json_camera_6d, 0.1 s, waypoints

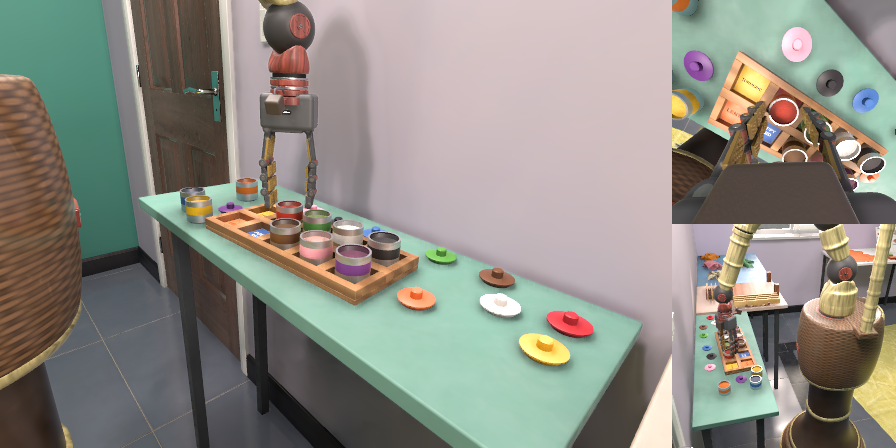R -85 -52 718, -4 94 35, 99 8 -11, 58. Camera 275, 4 -94 -35
{"arm": {"position": [-0.085, -0.052, 0.718], "rotation": [0.129, -0.340, 0.931, 0.991, 0.080, -0.108], "gripper": 0.058}}

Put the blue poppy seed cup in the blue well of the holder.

{"arm": {"position": [-0.086, -0.066, 0.714], "rotation": [0.131, -0.341, 0.931, 0.991, 0.082, -0.110], "gripper": 0.058}}
